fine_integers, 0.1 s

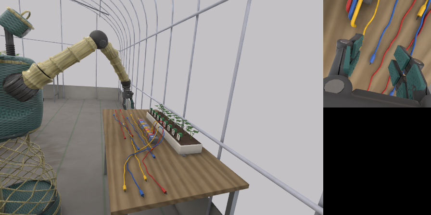R 818 -183 121, 6 -20 -98, -96 26 -11, 59. Base. Camera -38 -1442 498, 70 68 -23, 71 -69 10
81792,-18303,12135,18489,-24290,2955,5883,0,0,0

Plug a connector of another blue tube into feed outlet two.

82464,-16546,9004,17881,-25523,959,5900,-18,0,-1
